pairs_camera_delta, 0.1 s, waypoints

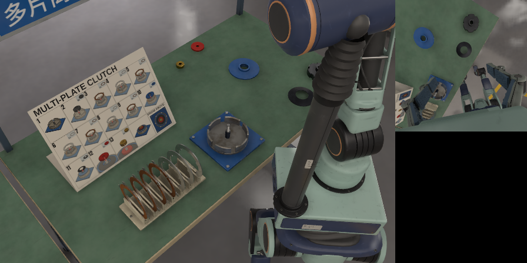R 368 -299 1316, 0 64 77, 100 7 -6, 133. Base. Camera 1130, 0 -63 -78

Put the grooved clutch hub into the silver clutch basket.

position x=+23 y=+0 z=+49 rotation rx=+0.5 ry=-0.8 rz=-1.0 grip=-35 | base forward=+0 left=+0 turn_left=+0.0
